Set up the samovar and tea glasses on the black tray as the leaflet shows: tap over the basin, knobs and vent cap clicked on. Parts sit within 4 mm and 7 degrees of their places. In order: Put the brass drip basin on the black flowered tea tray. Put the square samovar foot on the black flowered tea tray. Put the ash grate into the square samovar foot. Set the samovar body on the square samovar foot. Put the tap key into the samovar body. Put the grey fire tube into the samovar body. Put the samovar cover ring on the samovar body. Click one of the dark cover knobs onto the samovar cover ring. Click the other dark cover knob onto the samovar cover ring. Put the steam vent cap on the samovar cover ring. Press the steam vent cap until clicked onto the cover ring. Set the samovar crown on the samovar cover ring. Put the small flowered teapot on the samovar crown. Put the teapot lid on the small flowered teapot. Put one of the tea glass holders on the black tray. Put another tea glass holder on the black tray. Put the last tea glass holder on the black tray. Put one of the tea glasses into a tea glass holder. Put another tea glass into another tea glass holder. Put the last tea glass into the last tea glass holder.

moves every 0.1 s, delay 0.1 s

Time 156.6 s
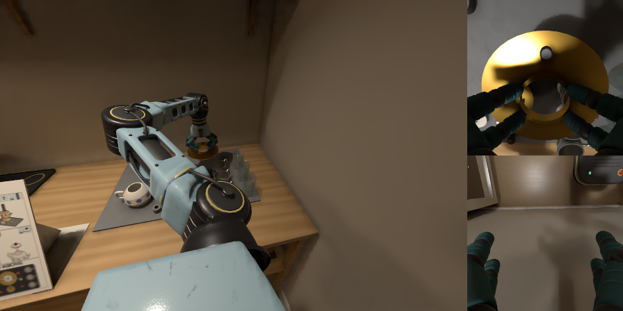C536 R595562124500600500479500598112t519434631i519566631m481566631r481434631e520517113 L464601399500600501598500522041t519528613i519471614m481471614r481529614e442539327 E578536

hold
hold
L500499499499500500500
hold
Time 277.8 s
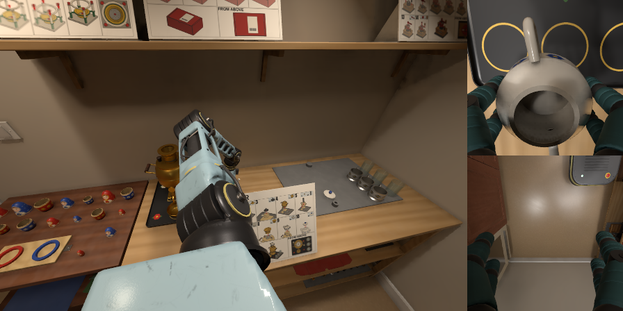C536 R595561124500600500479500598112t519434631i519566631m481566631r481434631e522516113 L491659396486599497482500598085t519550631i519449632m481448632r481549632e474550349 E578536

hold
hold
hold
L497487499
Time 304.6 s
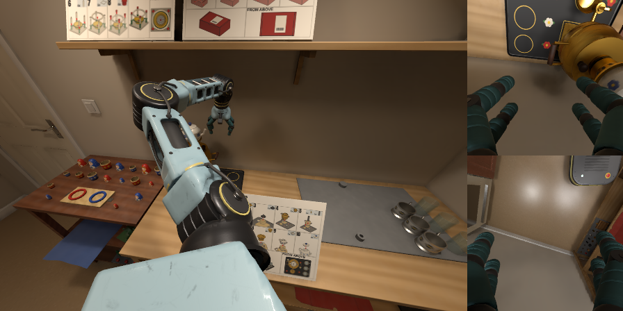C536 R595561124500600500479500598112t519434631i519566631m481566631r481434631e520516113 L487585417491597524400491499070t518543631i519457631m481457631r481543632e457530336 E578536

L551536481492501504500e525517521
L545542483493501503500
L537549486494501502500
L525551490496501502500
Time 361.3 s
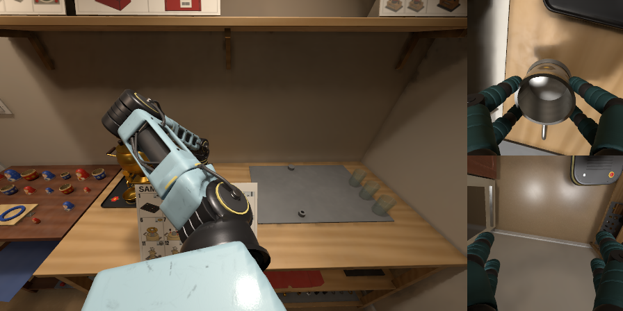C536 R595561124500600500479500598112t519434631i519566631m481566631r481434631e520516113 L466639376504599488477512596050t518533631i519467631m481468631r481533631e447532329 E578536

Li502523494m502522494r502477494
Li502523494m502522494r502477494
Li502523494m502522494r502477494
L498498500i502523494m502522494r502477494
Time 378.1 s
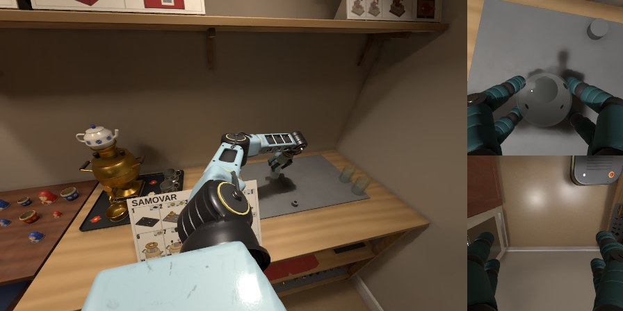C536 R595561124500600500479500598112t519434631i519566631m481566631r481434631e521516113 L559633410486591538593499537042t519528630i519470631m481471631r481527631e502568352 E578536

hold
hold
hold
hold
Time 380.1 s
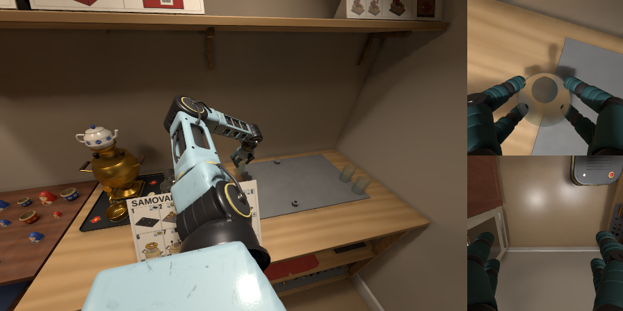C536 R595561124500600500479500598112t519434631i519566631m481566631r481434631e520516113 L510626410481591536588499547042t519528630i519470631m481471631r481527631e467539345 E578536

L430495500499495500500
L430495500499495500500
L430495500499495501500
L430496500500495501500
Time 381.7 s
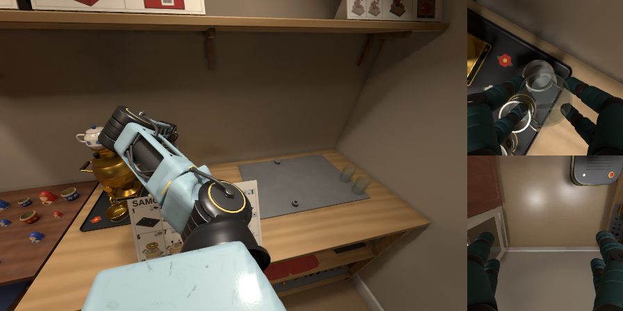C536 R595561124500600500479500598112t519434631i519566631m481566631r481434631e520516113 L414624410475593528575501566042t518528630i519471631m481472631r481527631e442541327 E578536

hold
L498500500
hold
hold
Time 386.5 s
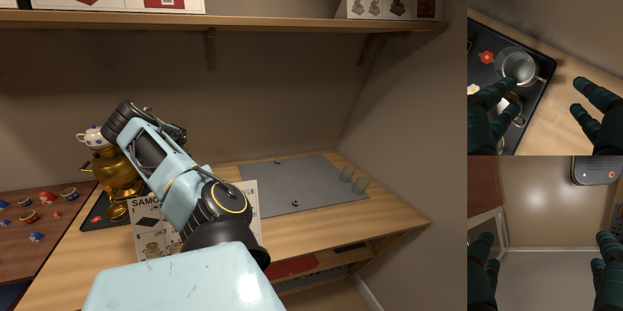C536 R595561124500600500479500598112t519434631i519566631m481566631r481434631e520516113 L426626412476591533580499560062t518539631i519461631m481461631r481539631e445536328 E578536

L567494493500509499500
L567495493500509499500
L567496492500509499500e514490507
L567497492499509499500e513495508
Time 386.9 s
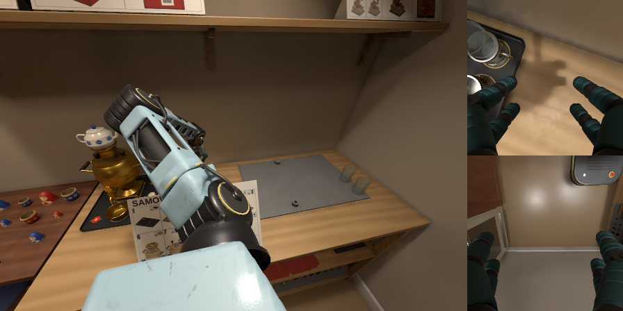C536 R595561124500600500479500598112t519434631i519566631m481566631r481434631e520516113 L449624410479591536586499551062t518539631i519461631m481461631r481539631e449530330 E578536

L567497492499509500500e513498510
L567498492500509500500e514500512
L566498492500508500500
L566499492500508499500
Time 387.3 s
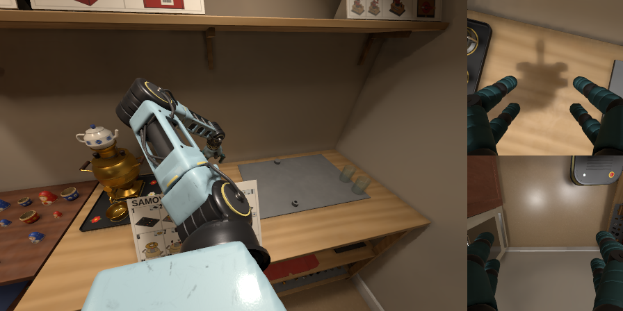C536 R595561124500600500479500598112t519434631i519566631m481566631r481434631e520516113 L475623408483591537591500541062t518539631i519461631m481461631r481539631e454528333 E578536

L566498492500509499500
L566499492500509499500
L565499492500509500500
L565500492500509500500
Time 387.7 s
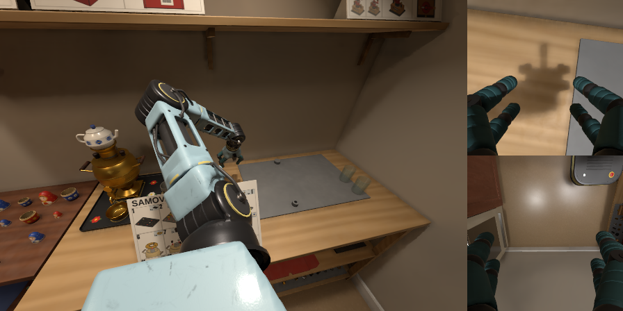C536 R595561124500600500479500598112t519434631i519566631m481566631r481434631e520516113 L498622405487591539595500531062t518539631i519461631m481461631r481539631e460530338 E578536

L566500492500509500500e521524519
L566501493500509499500
L565501493500509499500
L564503493500510499500
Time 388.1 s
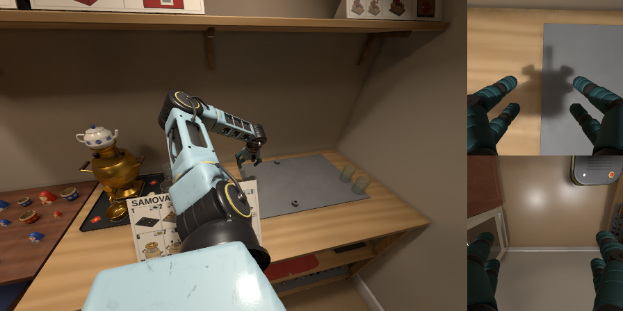C536 R595561124500600500479500598112t519434631i519566631m481566631r481434631e520516113 L520622403491591539598500521062t518539631i519461631m481461631r481539631e467537345 E578536

L559505493501509499500
L551508493501508500500
L537508495501506500500
L520505497
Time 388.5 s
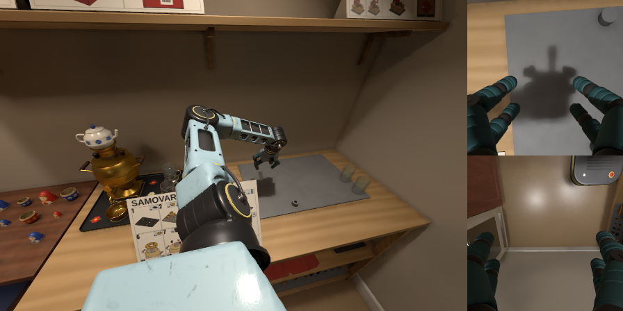C536 R595561124500600500479500598112t519434631i519566631m481566631r481434631e520516113 L541624401495591540599500511062t518539631i519461631m481461631r481539631e477548351 E578536

hold
hold
hold
hold
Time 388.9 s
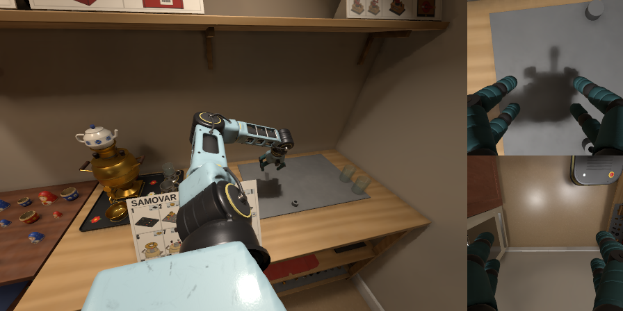C536 R595561124500600500479500598112t519434631i519566631m481566631r481434631e519516113 L546625400496591541600500508062t518539631i519461631m481461631r481539631e480552352 E578536

hold
hold
hold
L498500499
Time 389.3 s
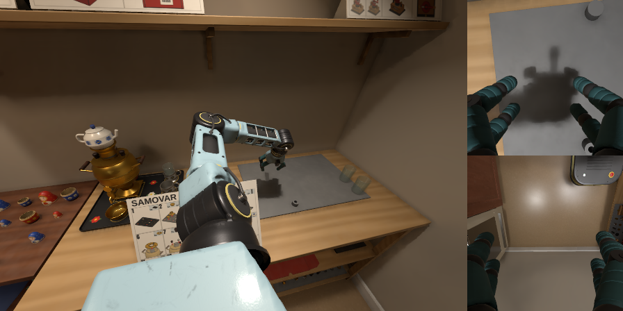C536 R595561124500600500479500598112t519434631i519566631m481566631r481434631e520516113 L546625401497591541600500508062t518539631i519461631m481461631r481539631e480552352 E578536

hold
hold
hold
hold
B505500500
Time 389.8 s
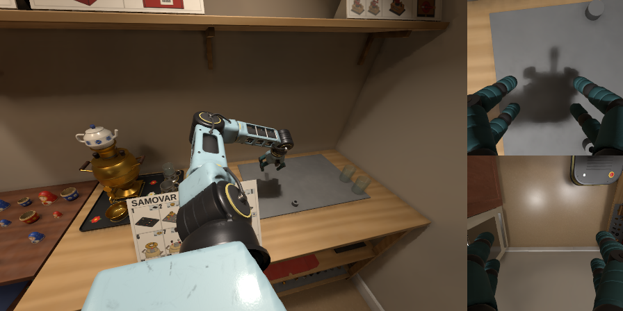C536 R595561124500600500479500598112t519434631i519566631m481566631r481434631e520516113 L546626400497591541600500508062t518539631i519461631m481461631r481539631e480552352 E578536

B514500500
B524501500
B534501500
B542501500
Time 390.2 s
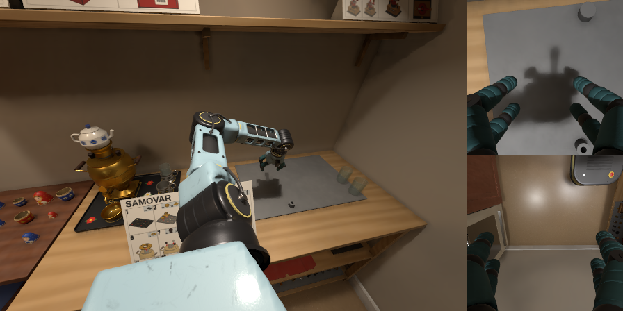C536 R595561124500600500479500598112t519434631i519566631m481566631r481434631e519516113 L547625401497591541600500508062t518539631i519461631m481461631r481539631e480552352 E578536

B548501500
B553502500
B557502501
B558502501
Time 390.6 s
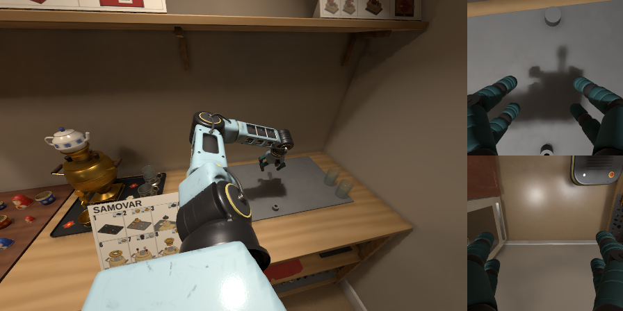C536 R595561124500600500479500598112t519434631i519566631m481566631r481434631e517516112 L546625401497591541600500508062t518539631i519461631m481461631r481539631e477552351 E578536

B558502500
B556502500
B552501500
B546501500
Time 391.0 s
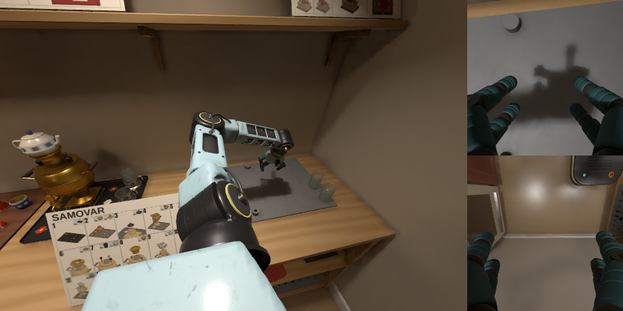C536 R595561124500600500479500598112t519434631i519566631m481566631r481434631e519516112 L546626400496591541600500508062t518539631i519461631m481461631r481539631e480552351 E578536

L497498499500500499500 B539501500
B530501500
B521501500
B511500500
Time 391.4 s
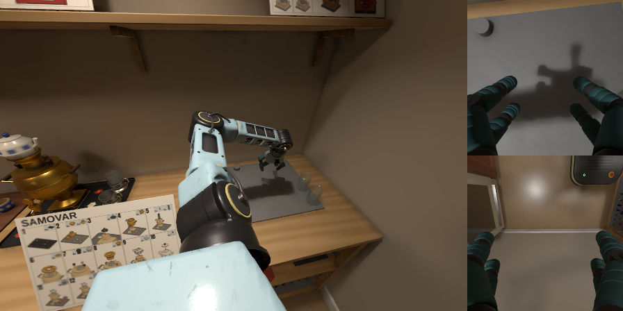C536 R594561124500600500479500598112t519434631i519566631m481566631r481434631e517516112 L545626400497591541600500508062t518539631i519461631m481461631r481539631e477551351 E578536

hold
hold
hold
hold
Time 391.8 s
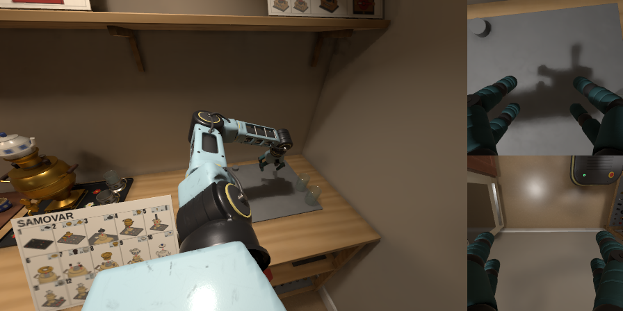C536 R594561124500600500479500598112t519434631i519566631m481566631r481434631e519516113 L546625401497591541600499508062t518539631i519461631m481461631r481539631e480551352 E578536

hold
hold
hold
hold
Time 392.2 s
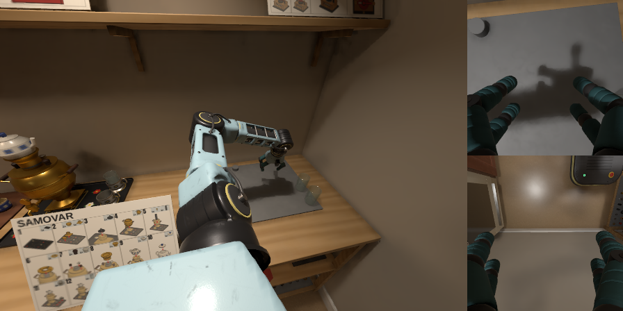C536 R595561124500600500479500598112t519434631i519566631m481566631r481434631e519516112 L546626400497591541600500508062t518539631i519461631m481461631r481539631e480552351 E578536

L505493498500501500500
L514489497500502500500
L528489495500504500500
L540492493500506500500
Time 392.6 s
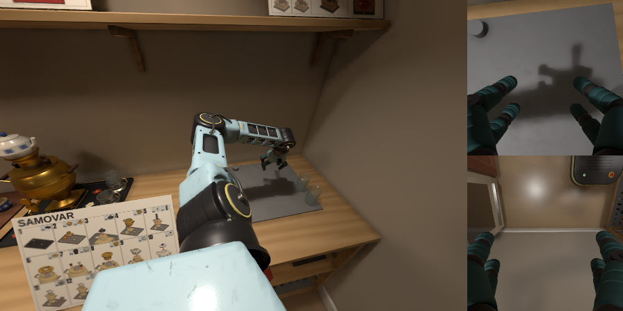C536 R595561124500600500479500598112t519434631i519566631m481566631r481434631e520516113 L548624400497591541600500507062t518539631i519461631m481461631r481539631e481552352 E578536

L549496492500507500500
L555500491500508500500
L557503490501508500500
L558505490501508500500
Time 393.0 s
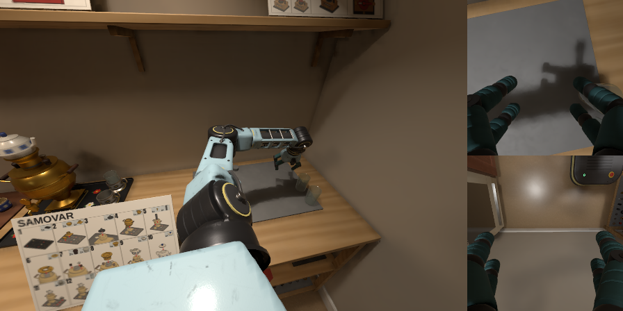C536 R595561124500600500479500598112t519434631i519566631m481566631r481434631e520516113 L564622398500592540600500499062t518539631i519461631m481461631r481539631e491562353 E578536

L555508490501508499500
L550510491501507499500
L539513493501506499500
L527514495
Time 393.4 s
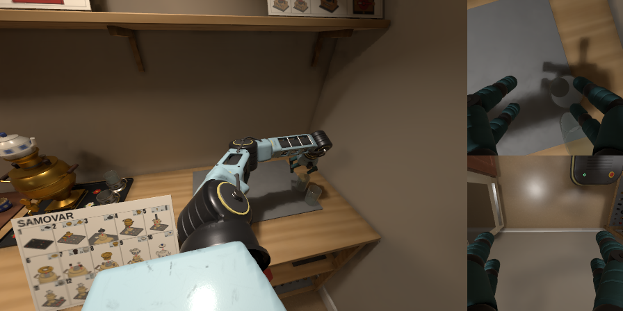C536 R594561124500600500479500598112t519434631i519566631m481566631r481434631e519516113 L584626395504592539599500490062t518539631i519461631m481461631r481539631e508572349 E578536

L515510497502503499500
hold
L501501500501501500500
hold
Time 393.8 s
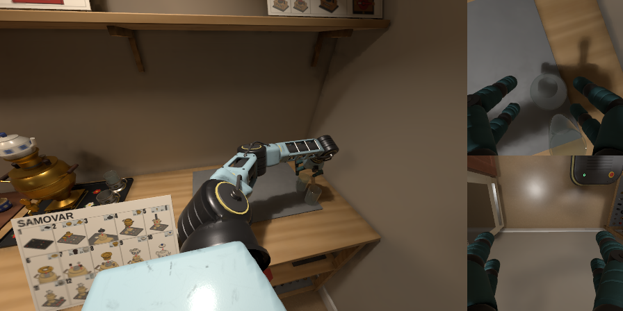C536 R594561124500600500479500598112t519434631i519566631m481566631r481434631e519516113 L590629394505591540599500486062t518539631i519461631m481461631r481539631e514575347 E578536

hold
hold
L501508500
L503516500
L503524499500500499500
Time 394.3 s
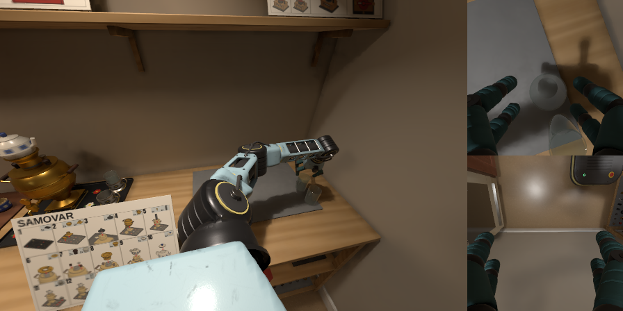C536 R594561124500600500479500598112t519434631i519566631m481566631r481434631e519516113 L590629394505591540599500486062t518539631i519461631m481461631r481539631e515575346 E578536

L502526499
L501525500
L500521500
L499513500
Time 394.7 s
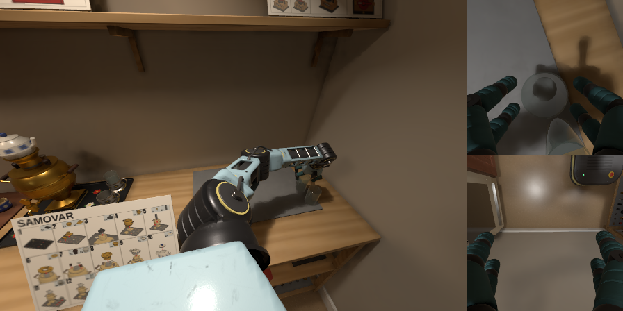C536 R594561124500600500479500598112t519434631i519566631m481566631r481434631e519516113 L592638394506591540599500486062t518539631i519461631m481461631r481539631e517578345 E578536

hold
hold
Lt500494500i500506500m500506500r500494500
Lt500488500i500512500m500512500r500488500
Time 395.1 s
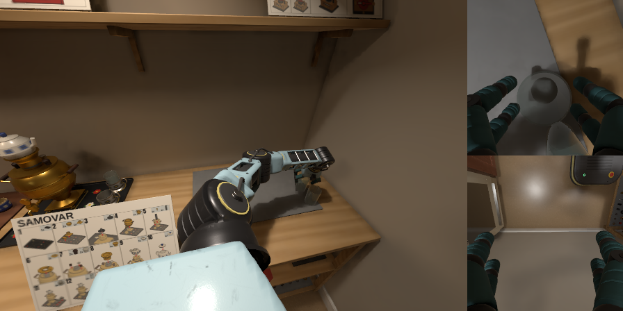C536 R594561124500600500479500598112t519434631i519566631m481566631r481434631e519516113 L592642394506591540599500486062t518539631i519461631m481461631r481539631e518579344 E578536

Lt500488500i500512500m500512500r500488500
Lt500489500i500512500m500512500r500488500
Lt500498499i500505499m500504499r500496499
Lt500492498i500515497m500513497r500488497
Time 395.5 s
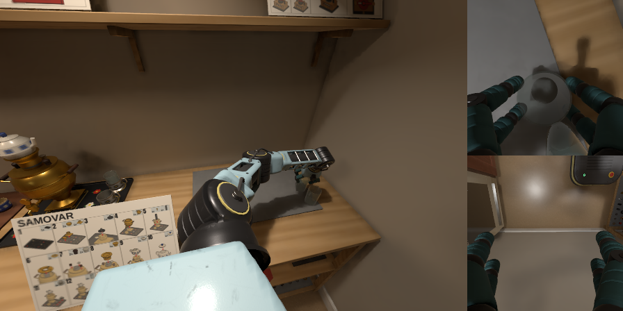C536 R594561124500600500479500598112t519434631i519566631m481566631r481434631e519516113 L592642394506591540599500486045t518530631i519468631m481470631r481529631e518579344 E578536

Lt500486496i500524493m500522493r500479494
Lt500485496i500525493m500523493r500478493
L499498499t500485496
L499491499m500521494
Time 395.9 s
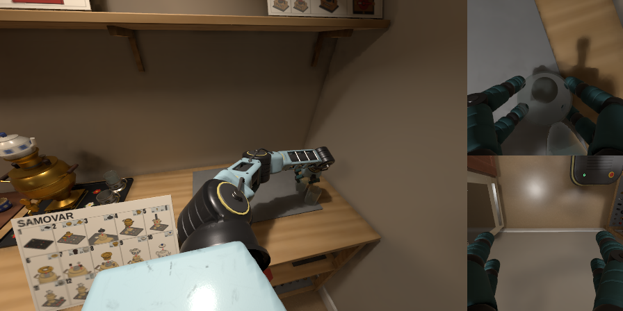C536 R594561124500600500479500598112t519434631i519566631m481566631r481434631e519516113 L592642394506591540599500486042t519529631i519470631m481472631r481528631e518579344 E578536

L499483500
L499477500i500524493
L499475499
L499481499
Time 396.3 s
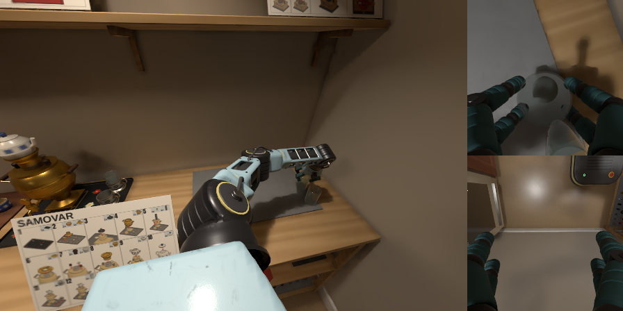C536 R594561124500600500479500598112t519434631i519566631m481566631r481434631e519516113 L592637394506591540599499486042t519528630i519470631m481472631r481528631e517578345 E578536

hold
hold
L499499500
hold
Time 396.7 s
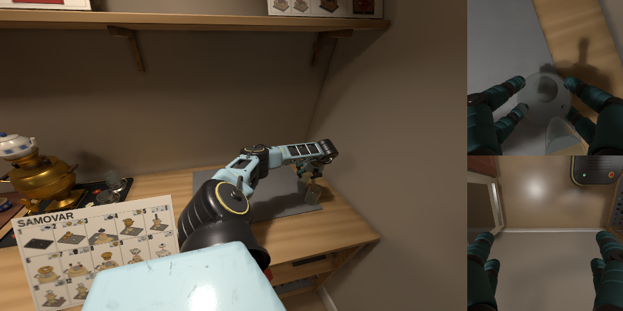C536 R594561124500600500479500598112t519434631i519566631m481566631r481434631e519516113 L592633394506591540599500486042t519528630i519470631m481472631r481528631e517576345 E578536

hold
L489493501500499500500
L478488502
L462485505500499500500
L450485507500499500500
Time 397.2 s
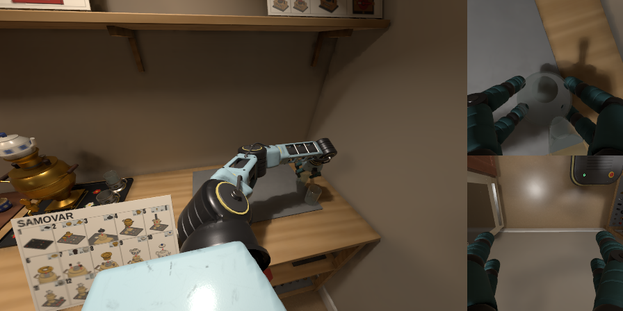C536 R594561124500600500479500598112t519434631i519566631m481566631r481434631e519516113 L589631394506591540599500487042t519528630i519470631m481472631r481528631e513575347 E578536

L440487509499498500500
L435488510
L432489510499498501500
L432489509499498501500
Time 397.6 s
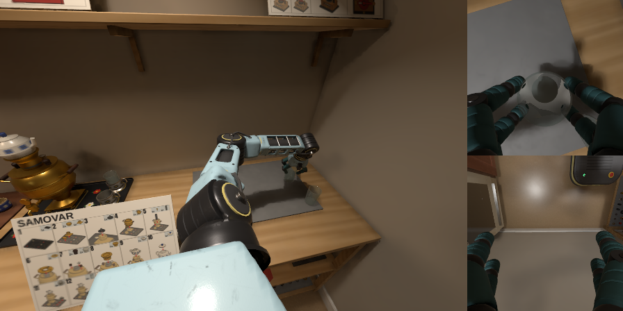C536 R594561124500600500479500598112t519434631i519566631m481566631r481434631e519516112 L571627397506591541599499489042t519528630i519470631m481472631r481528631e495567352 E578536

L432490509499498501500
L431490509499498501500
L431491510499498501500e462452485
L431491510498497501500
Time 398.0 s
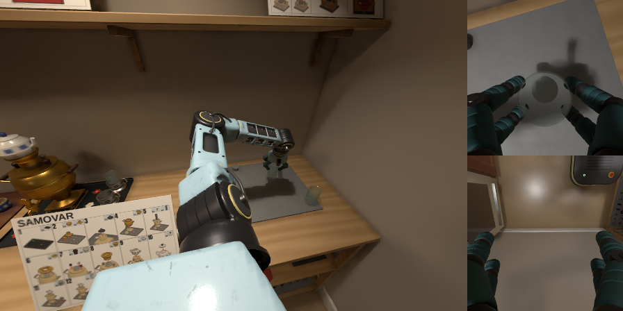C536 R595561124500600500479500598112t519434631i519566631m481566631r481434631e520516113 L548624401504591541600499490042t519528630i519470631m481472631r481528631e479549351 E578536

L431492510
L431493510499498500500
L431493510499498500500
L431493509
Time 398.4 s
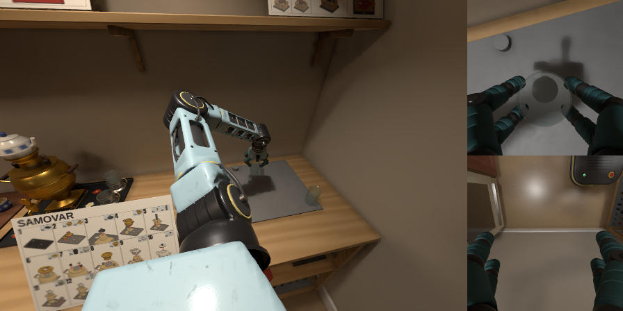C536 R595561124500600500479500598112t519434631i519566631m481566631r481434631e520516113 L525622404503592540600500492042t519528630i519470631m481472631r481528631e468535344 E578536

L431493509499498501500e474483478
L431494509500497501500e475489479
L432495510
L432496510500497500500
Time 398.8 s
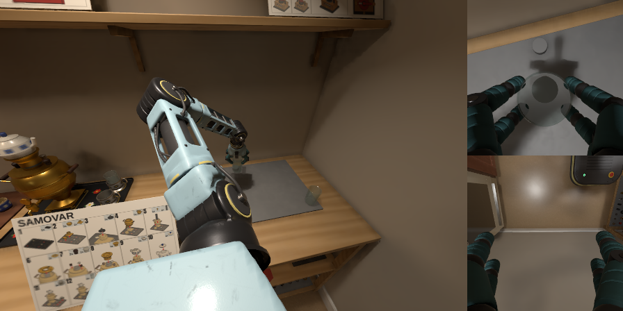C536 R595561124500600500479500598112t519434631i519566631m481566631r481434631e520516113 L502620408502592539600500495042t519528630i519470631m481472631r481528631e459528337 E578536

L432497510
L434499509499498501500
L442503508499498501500
L453506506
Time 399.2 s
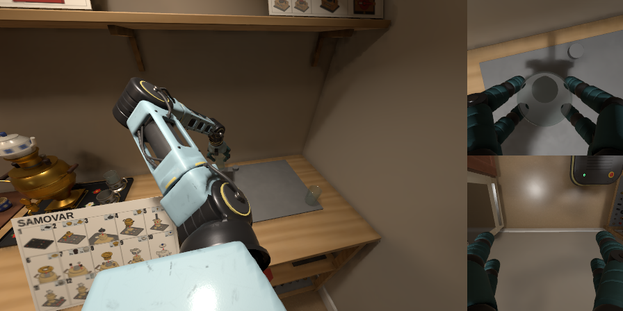C536 R595561124500600500479500598112t519434631i519566631m481566631r481434631e520516113 L479619411502592539600500497042t519528630i519470631m481472631r481528631e451528331 E578536

L470505504
hold
hold
L499500499
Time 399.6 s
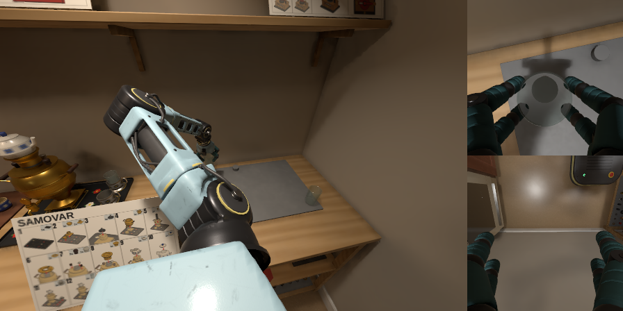C536 R595561124500600500479500598112t519434631i519566631m481566631r481434631e520516113 L467621413501592538600500498042t519528630i519470631m481472631r481528631e448531329 E578536

hold
hold
B498499504
B493497516
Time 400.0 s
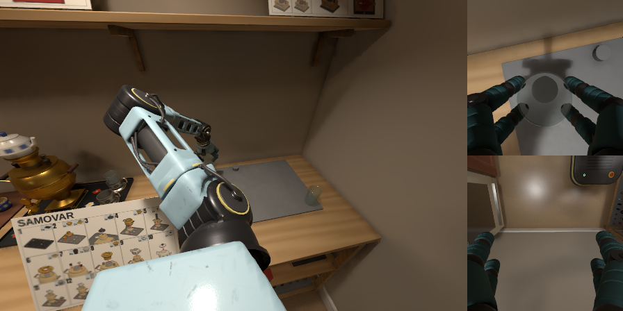C536 R595561124500600500479500598112t519434631i519566631m481566631r481434631e520516113 L467621413500592538600500498042t519528630i519470631m481472631r481528631e448530329 E578536

B486494533
B479491549
B474489559
B472487564
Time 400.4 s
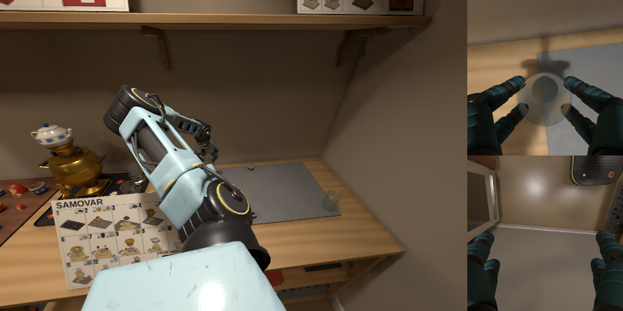C536 R594561123500600500479500598112t519434631i519566631m481566631r481434631e519516112 L466621412500592538600501499042t519528630i519470631m481472631r481528631e447530328 E578536

B472487564
B474488559
Lt499487497i501524492m501521494r501479494 B479491549
B486494535
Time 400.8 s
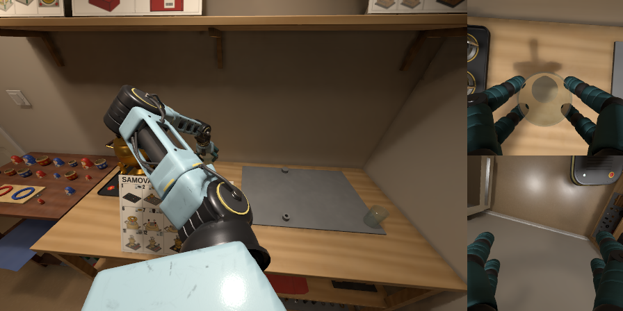C536 R595561124500600500479500598112t519434631i519566631m481566631r481434631e520516113 L467621413501592539600500498042t519528630i519470631m481472631r481528631e452531331 E578536

B493497518
hold
L503500501
hold
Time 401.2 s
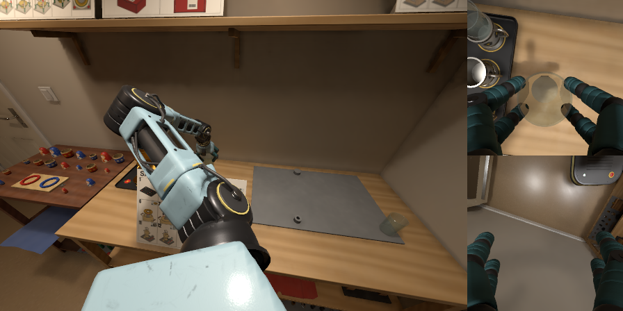C536 R595561124500600500479500598112t519434631i519566631m481566631r481434631e521516113 L467621413501592539600500498042t518529630i519470631m481472631r481528631e448530329 E578536

hold
hold
L491493501
L481489503
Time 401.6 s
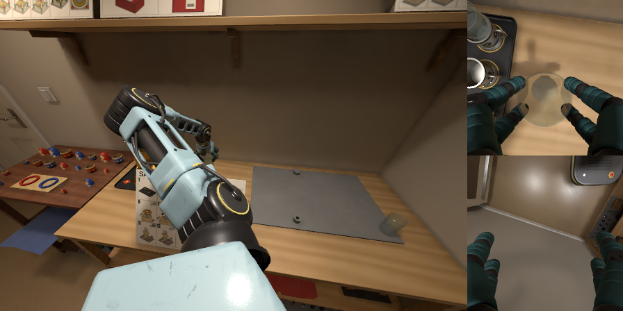C536 R595561124500600500479500598112t519434631i519566631m481566631r481434631e520516113 L467621413500592538600500498042t518529630i519470631m481472631r481528631e448530329 E578536

L465489507500499500500
L450494510500498500500
L439499512500498500500
L434504512500498500500
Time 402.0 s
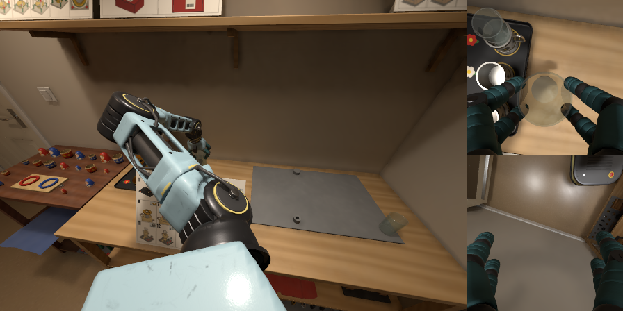C536 R595561124500600500479500598112t519434631i519566631m481566631r481434631e520516113 L454618416500592538600500500042t518529630i519470631m481472631r481528631e444533327 E578536

L435509512500498501500
L439512511500498501500
L452515509
L465516506501498501500
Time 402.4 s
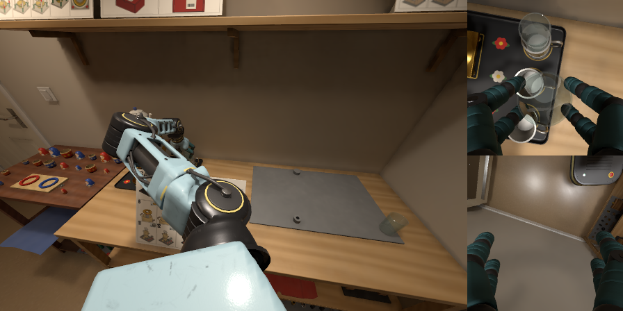C536 R595561124500600500479500598112t519434631i519566631m481566631r481434631e520516113 L435621419500593538600500501042t518529630i519470631m481472631r481528631e441543327 E578536

L481512503
L491506501
hold
hold
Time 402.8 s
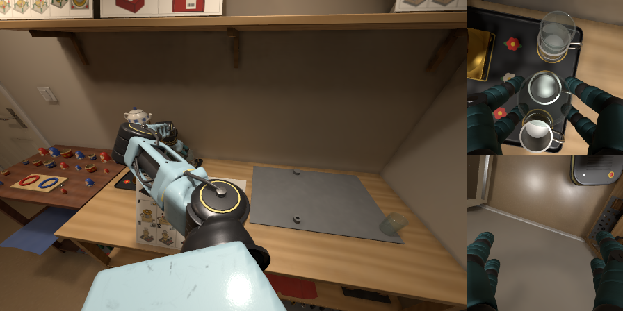C536 R595561124500600500479500598112t519434631i519566631m481566631r481434631e520516112 L426625421499592538600500503042t518529630i519470631m481472631r481528631e442550329 E578536

hold
L501502500498500500500
L502505501497501499500
L502510501
L502513501
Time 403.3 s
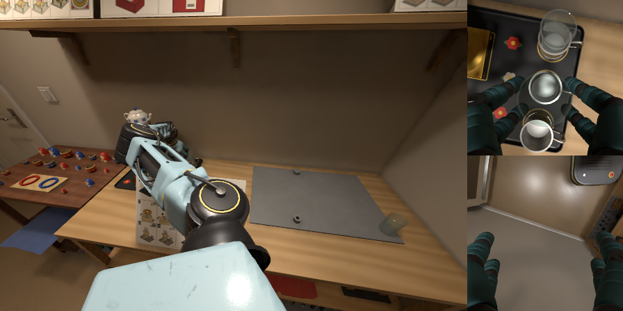C536 R595561124500600500479500598112t519434631i519566631m481566631r481434631e520516113 L426626421499593537600500503042t518529630i519470631m481472631r481528631e443551330 E578536

L500517500
L500519499
L500520499
L501520499
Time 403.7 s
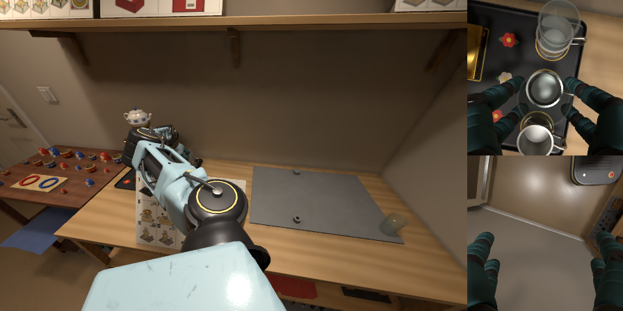C536 R595561124500600500479500598112t519434631i519566631m481566631r481434631e520516113 L426632421500593536600499502042t518529630i519470631m481472631r481528631e444555332 E578536

L500518499
L501515499
L500509500
hold
